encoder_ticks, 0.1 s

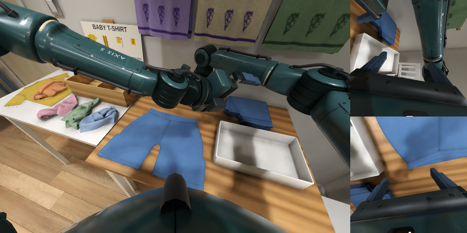R joints 88 18 -90 64 88 -89 64, 571 -103 910, 0 0 -100, 31 95 0, 110. L joints 115 14 -113 115 13 -25 -10, 417 -166 1071, 38 -86 -35, -24 -46 86, 110. Torso joints 363. Base. Head 0 45. Camera 111 0 1293, 71 0 -71, 0 -100 0
3047,2253,1025,2780,3054,1038,2781,110,3360,2212,761,3361,2196,1765,1932,110,363,0,0,2048,2049,2560

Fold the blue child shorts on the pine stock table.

3048,2253,1025,2780,3055,1036,2781,110,3289,2189,794,3386,2294,1586,2117,110,361,0,0,2048,2049,2560
